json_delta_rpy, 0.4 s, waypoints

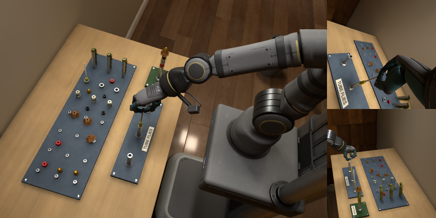R 403 81 151, 10 -4 -99, 90 43 8, 0, tips 15 32 90, 16 44 92, 6 37 56. Base. Camera 345 479 802, 0 -55 -84, -95 -25 16

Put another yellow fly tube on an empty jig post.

{"arm": {"position": {"x": -0.4, "y": 0.0, "z": -2.2}, "thumb": {"thumb_x": -0.1, "thumb_y": 2.9, "thumb_z": -1.1}, "index": {"index_x": 0.9, "index_y": -3.8, "index_z": -1.7}, "middle": {"middle_x": 0.0, "middle_y": 0.0, "middle_z": -0.3}}, "base": {"forward": 0.1, "left": -0.1, "turn_left": 0.0}}
